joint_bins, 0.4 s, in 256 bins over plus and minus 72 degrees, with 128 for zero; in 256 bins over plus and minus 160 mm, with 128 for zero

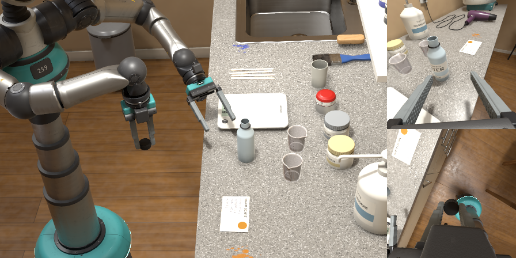R joints 92 2 -82 65 -92 98 -93, 459 63 206, 1 0 -100, -40 -92 0, 30. L joints -26 60 9 114 -129 22 7, 444 338 95, 87 -20 -45, -23 -97 -1, 78. Torso joints 346. Camera 1538 -603 1333, -60 46 -66, 66 75 -8

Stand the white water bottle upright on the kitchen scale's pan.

128 129 127 129 129 127 49 1 144 128 117 116 129 127 128 247 128
